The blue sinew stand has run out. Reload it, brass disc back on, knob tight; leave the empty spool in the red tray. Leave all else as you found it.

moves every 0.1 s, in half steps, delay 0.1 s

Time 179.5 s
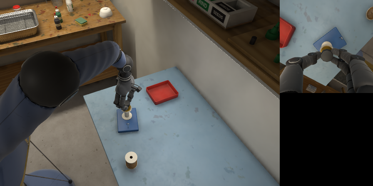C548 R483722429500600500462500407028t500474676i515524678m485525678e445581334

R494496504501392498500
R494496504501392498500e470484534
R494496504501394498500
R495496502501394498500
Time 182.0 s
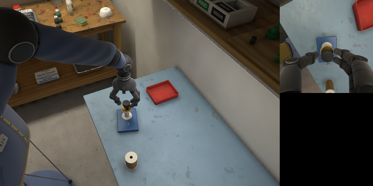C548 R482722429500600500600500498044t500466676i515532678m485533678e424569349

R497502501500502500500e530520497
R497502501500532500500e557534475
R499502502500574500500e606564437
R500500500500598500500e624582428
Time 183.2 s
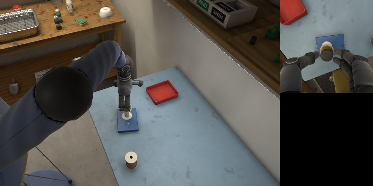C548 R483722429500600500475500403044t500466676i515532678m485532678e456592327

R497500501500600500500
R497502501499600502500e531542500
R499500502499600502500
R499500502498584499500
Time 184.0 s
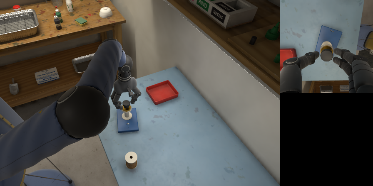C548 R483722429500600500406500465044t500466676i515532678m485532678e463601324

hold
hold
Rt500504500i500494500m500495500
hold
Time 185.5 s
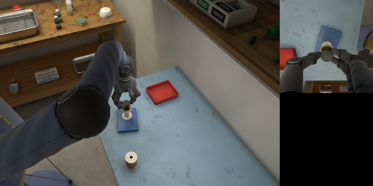C548 R483722429500600500410500457028t500473676i515524678m485524677e462600325

R495498502499400497500t500519493i500483495m500486496
R495496502499400497500t500523491i500481493m500483494
R495496502500398500500t500526490i500479493m500482494e479480519
R495498502500400500500i500479492
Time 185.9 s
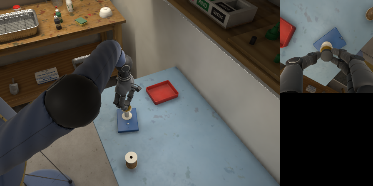C548 R483722429500600500462500407029t500473676i515524678m485524677e456592327

R495496502500400500500
R495496502500398500500e475476523
R496496500501396498500
R494496499501396498500
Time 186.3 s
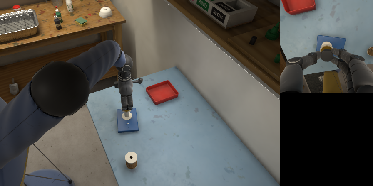C548 R482722429500600500536500407028t500473676i515524678m485524678e449585331

R496494500500396500500
R496492500500396500500e470478529
R496490500501394498500e466476532
R496490498501398498500e470480529
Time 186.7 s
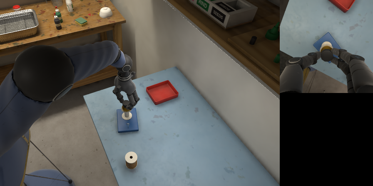C548 R482722429500600500591500459028t500474676i515524678m485525678e440577336

R498496499500434500500
R499500502500474500500
hold
Rt500520492i500482494m500484495
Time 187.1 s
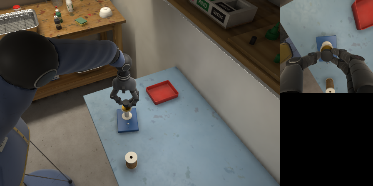C548 R482721429500600500600500499028t500474676i515524678m485525678e437575338

Rt500517494i500485495m500487496
hold
hold
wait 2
R495482506500502500500
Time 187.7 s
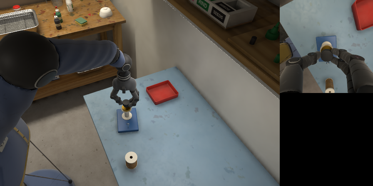C548 R482721429500600500600500498029t500473676i515524678m485525678e437575338

R494466517500506500500
R494468548500514500500
R492482579500524500500
R490500600499534502500t500519493i500484495m500486496
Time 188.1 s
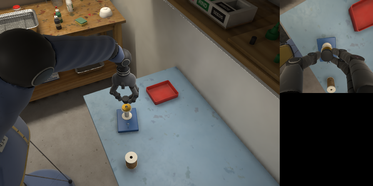C548 R481715435500600501600500491029t500473676i515524678m485525678e436576343

R489516602500542500500t500522492i500482494m500484495
R490546587500548500500t500524491i500480493m500482494
R494574566500550500500t500525490i500479492m500481493
R494596544500548500500
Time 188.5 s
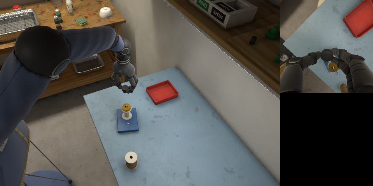C548 R480721455499600500591501459028t500474676i515524678m485525678e442588358

R496604525501542498500
R496594512501530498500
R496580504501520498500e560582510
R496556500501510498500e551570501
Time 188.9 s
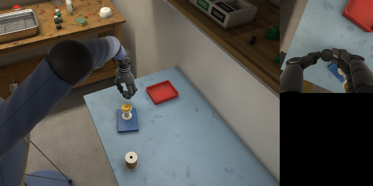C548 R479742460499600499577500436028t500474676i515524678m485525678e453603363

R499538497e531548505
R498516499t500520492i500483494m500485495e514526507
Rt500517494i500485495m500487496e508516506
R497500501
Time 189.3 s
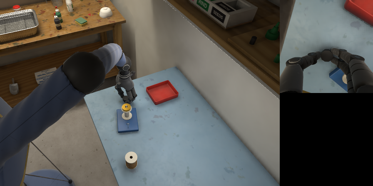C548 R479749460500600500575500434028t500473676i515524678m485525678e456607363

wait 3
R498500499
hold
R498502499
hold
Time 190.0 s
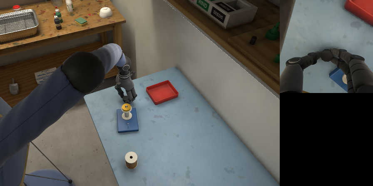C548 R479749460500600500575500434029t500473676i515524678m485525678e456607363

Rt500519493i500484495m500486495
Rt500521492i500482494m500484495
Rt500511496i500491497m500492497
Rt500499500i500500501m500500501
Rt500498500i500502500m500502500
Rt500498500i500503500m500503500
Rt500497500i500504500m500504500
Rt500493500i500510500m500508500
Rt500488500i500512500m500511500
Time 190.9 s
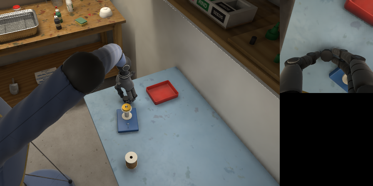C548 R479749460500600500575500434037t500469676i515528679m485528678e456607363

Rt500492500
Ri500505499
hold
R498488499
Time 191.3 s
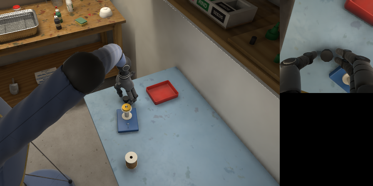C548 R479749460500600500575500434056t500460676i515539678m485538678e456607363

R498466499
R497438496500502500500
R498414495500504500500
R499402484500506500500
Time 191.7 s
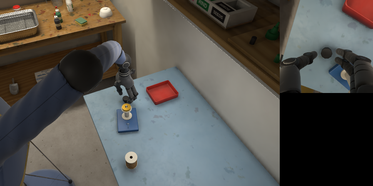C548 R480740460500600500575500433056t500460676i515539678m485538678e453601359

R500400469500508500500
R502416447500510500500
R505442424499510502500
R506468411499508502500
